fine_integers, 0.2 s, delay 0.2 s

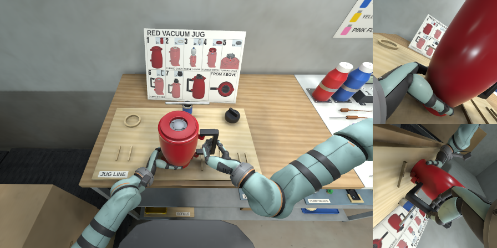R 373 -84 980, 98 1 -20, -1 100 0, 7, tips 12 27 104, 18 47 105, 4 47 105. L 382 36 890, 29 -93 -24, -95 -30 0, 81, tips 13 10 103, 18 -87 105, 4 -80 107. Base. Head 0 48. Camera 107 0 1420, 61 0 -79, 0 -100 0
37327,-8382,98031,-94,17762,32,721,1208,2739,10392,1771,4695,10483,396,4744,10507,38244,3569,89003,16280,-11987,12808,8060,1261,992,10291,1812,-8669,10502,411,-8004,10672,0,0,0,7,8382

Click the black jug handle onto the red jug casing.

37492,-8408,97972,267,17694,323,0,1688,6740,7896,1562,2147,8893,426,2913,9396,38226,3556,89015,16303,-12001,12782,6531,1513,-3597,9994,1765,-5300,10688,367,-5786,10319,7,3,0,9,8379
